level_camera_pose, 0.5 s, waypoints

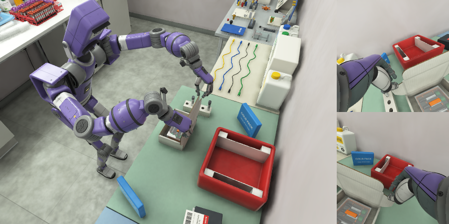R 67 780 578, 11 96 25, 91 0 -42, 9, tips 15 35 124, 21 59 126, 4 59 125, -12 60 122. L 166 778 790, -11 96 -25, -91 0 42, 11, tips 15 -34 125, 21 -59 125, 4 -60 125, -12 -60 122. Base. Camera 993, 0 76 65, 100 0 0
R517695394511596525591500458009t500500500i500500500m500500500r500500500 L542694447489596475409500542011t500500500i500500500m500500500r500500500 B500500500

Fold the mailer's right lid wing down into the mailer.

R518701396511596525591500458010t500499500 L541700446489596475409500542011
